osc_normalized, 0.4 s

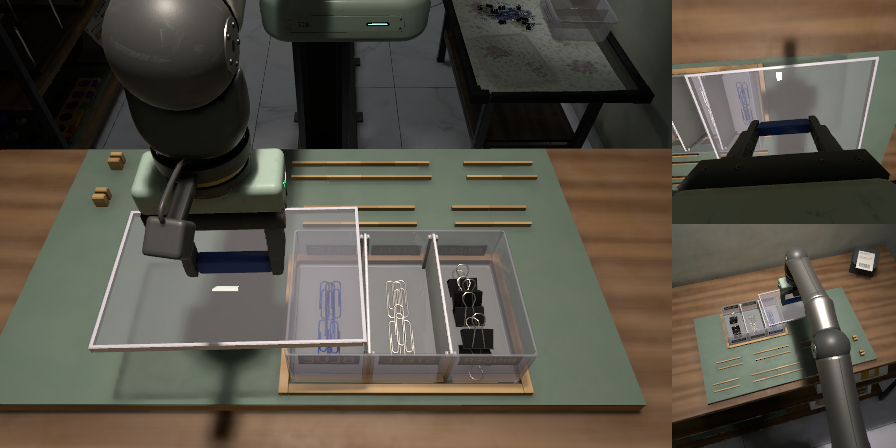R 747 -57 136, 0 0 -100, 3 -100 0, 69. Camera 1021 41 519, -64 0 -77, 0 100 0

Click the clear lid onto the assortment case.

[0.004, 0.560, -0.001, 0.008, -0.003, -0.024, -0.08]
